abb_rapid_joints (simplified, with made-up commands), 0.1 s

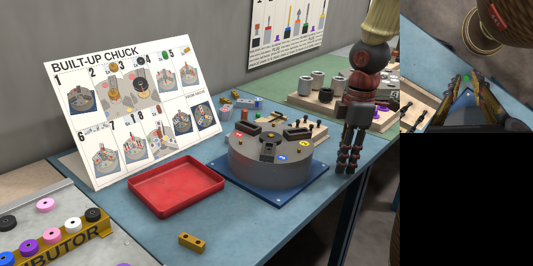R joints -11 5 46 120 1 9 -42, 348 65 25, 0 0 -100, -79 61 0, 30. Torso joints 204. Camera -93 780 507, 75 -47 -47, -53 -85 1
MoveAbsJ [-11.3,4.6,46.5,120.2,1.3,8.7,-42.3], v10, fine, tool0;
g_MoveTo 29.6;
Set_torso [203.8];

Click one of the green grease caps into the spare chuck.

MoveAbsJ [-11.4,4.5,46.4,120.2,1.0,8.8,-42.0], v10, fine, tool0;
g_MoveTo 6.6;
